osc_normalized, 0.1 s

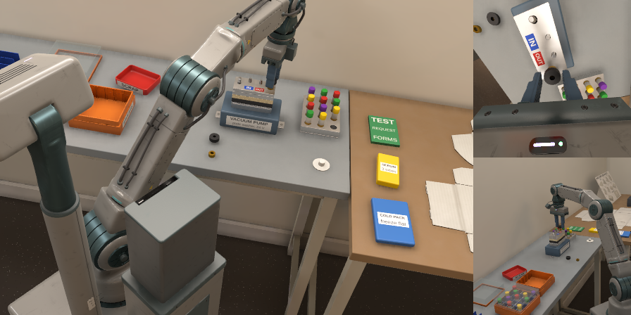R 80 -555 153, 0 1 -100, 35 -94 -1, 34. Base. Camera -530 353 931, 43 -56 -70, -73 -67 9

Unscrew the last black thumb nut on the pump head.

[0.000, 0.000, 0.000, 0.001, -0.004, -0.357, 0.39, 0.000, 0.000, 0.000]
